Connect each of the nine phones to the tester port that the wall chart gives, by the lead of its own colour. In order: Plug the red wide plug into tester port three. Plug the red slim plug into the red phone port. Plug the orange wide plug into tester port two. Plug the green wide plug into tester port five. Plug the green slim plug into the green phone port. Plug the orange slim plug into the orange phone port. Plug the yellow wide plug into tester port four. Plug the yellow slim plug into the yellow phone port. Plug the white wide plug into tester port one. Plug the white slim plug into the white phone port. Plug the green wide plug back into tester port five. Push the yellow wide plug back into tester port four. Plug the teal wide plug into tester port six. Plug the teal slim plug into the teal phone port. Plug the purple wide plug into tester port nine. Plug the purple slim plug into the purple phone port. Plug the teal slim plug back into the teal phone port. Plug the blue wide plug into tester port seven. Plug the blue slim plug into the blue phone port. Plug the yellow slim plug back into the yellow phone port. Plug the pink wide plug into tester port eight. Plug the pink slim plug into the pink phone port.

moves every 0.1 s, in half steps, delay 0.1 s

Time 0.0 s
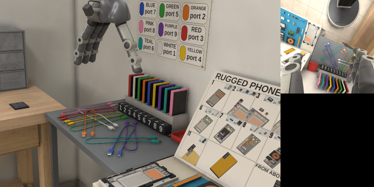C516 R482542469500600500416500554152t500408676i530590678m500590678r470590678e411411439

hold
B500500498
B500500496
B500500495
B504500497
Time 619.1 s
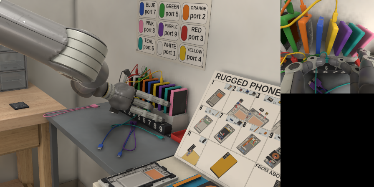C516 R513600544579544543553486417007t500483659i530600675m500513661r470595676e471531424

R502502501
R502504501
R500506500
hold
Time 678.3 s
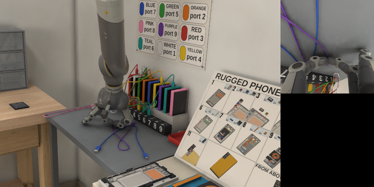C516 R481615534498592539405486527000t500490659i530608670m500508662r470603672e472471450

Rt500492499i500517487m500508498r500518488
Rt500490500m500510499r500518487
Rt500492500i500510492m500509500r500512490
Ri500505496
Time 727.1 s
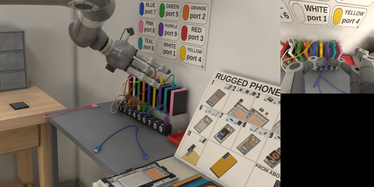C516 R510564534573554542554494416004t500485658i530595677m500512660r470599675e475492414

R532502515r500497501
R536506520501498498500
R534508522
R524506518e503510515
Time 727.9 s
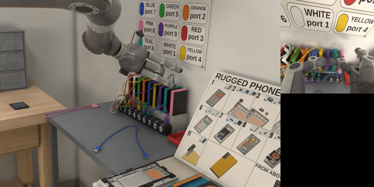C516 R520565540572550548559493419004t500485658i530595677m500512660r470595676e476494416

hold
hold
R500500500
hold
R507500498502500501500
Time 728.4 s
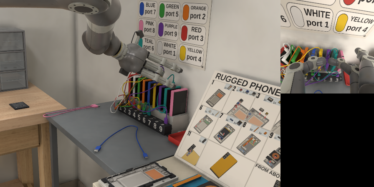C516 R520565540572550548559493419004t500485658i530595677m500512660r470595676e476494415

R518500492502500504500
R526502491502500504500
R527506497502502504500
R523508504
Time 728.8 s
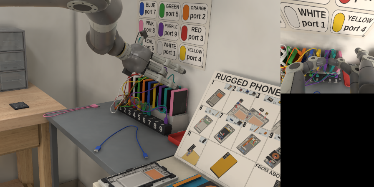C516 R524566539571551549559495419004t500485658i530595677m500512660r470595676e475493414

R521510510
R515508507
R507502504
hold
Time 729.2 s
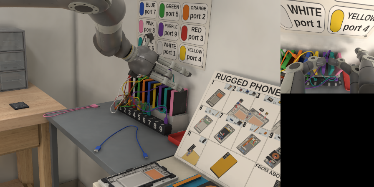C516 R528568540571551548558496419004t500485658i530595677m500512660r470595676e476493416

hold
hold
hold
hold
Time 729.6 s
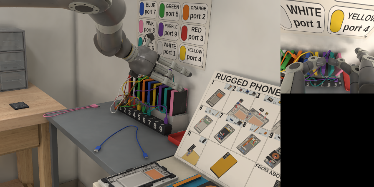C516 R528568540571551548558496419004t500485658i530595677m500512660r470595676e476493416

R509504508
R518508516
R515512513e502516510
R506512508
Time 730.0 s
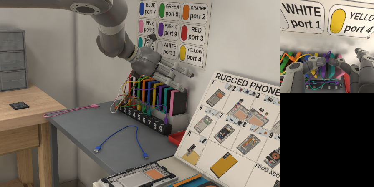C516 R531569542571551548558496419004t500485658i530595677m500512660r470595676e476494418

R498508509
R494504513
R494502510
R496498502
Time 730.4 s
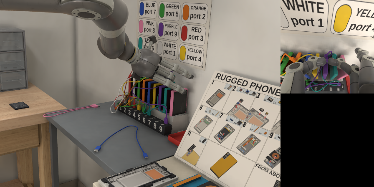C516 R530571545571551548558496419004t500485658i530595677m500512660r470595676e476497420

hold
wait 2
R499500502
R499500502
R499502502
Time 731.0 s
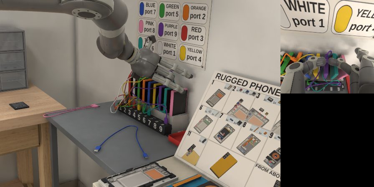C516 R530570544571551548558496419004t500485658i530595677m500512660r470595676e477496420

R500504503
R502506501
R502506501
hold
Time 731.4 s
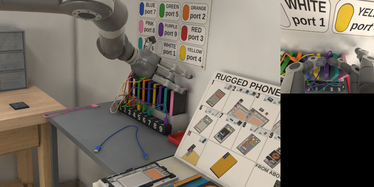C516 R530571545571551548558496419004t500485658i530595677m500512660r470595676e477497421

hold
R501506498503500497500t500514490m500480489
R500506497507500492500t500516488m500477486
R500508497507500492500
